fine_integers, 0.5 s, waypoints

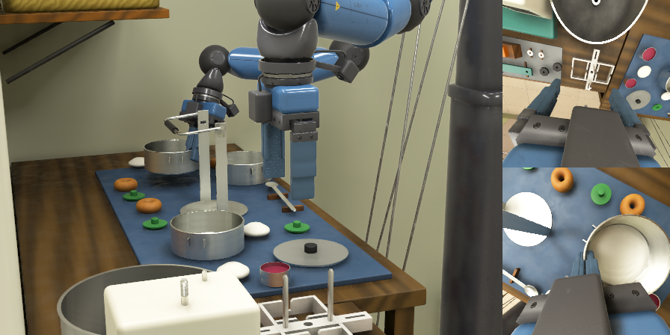R 503 -196 86, 33 26 -91, 62 -78 0, 6. L 567 599 247, 0 0 -100, 0 -100 0, 94. Base. Camera 905 1519 523, -29 -92 -26, -95 30 -1
50269,-19603,8581,-27726,-9666,-6127,623,56731,59916,24729,-31414,-1,16,9400,0,0,0

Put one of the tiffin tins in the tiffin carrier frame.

48843,-10235,25311,-28319,-9001,-6722,0,56686,59948,24736,-31416,0,3,9400,19,17,1
